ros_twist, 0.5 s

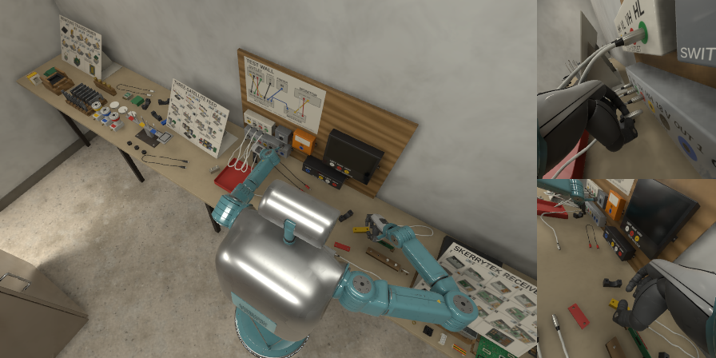R 407 -200 181, -13 22 -97, 85 53 0, 10, tips 18 29 106, 18 65 108, 6 43 74. L 588 490 46, 43 20 -88, 3 -98 -20, 0, tips 18 -35 106, 19 -55 108, 7 -46 62. Base. Camera -272 -133 1418, 45 29 -84, 55 -83 1

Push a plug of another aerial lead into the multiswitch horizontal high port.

right_twist: {linear: {x: 0.000, y: 0.000, z: 0.000}, angular: {x: 0.00, y: 0.00, z: 0.00}}
right_gripper: {position: 0.010}
right_thumb: {thumb_x: 0.000, thumb_y: 0.000, thumb_z: 0.000}
right_index: {index_x: 0.000, index_y: 0.000, index_z: 0.000}
right_middle: {middle_x: 0.000, middle_y: 0.000, middle_z: 0.000}
left_twist: {linear: {x: 0.014, y: 0.000, z: -0.001}, angular: {x: -0.01, y: 0.01, z: 0.02}}
left_gripper: {position: 0.000}
left_thumb: {thumb_x: 0.000, thumb_y: 0.000, thumb_z: 0.000}
left_index: {index_x: 0.000, index_y: 0.000, index_z: 0.000}
left_middle: {middle_x: 0.000, middle_y: 0.000, middle_z: 0.000}
cmd_vel: {linear: {x: 0.000, y: 0.000}, angular: {z: 0.000}}
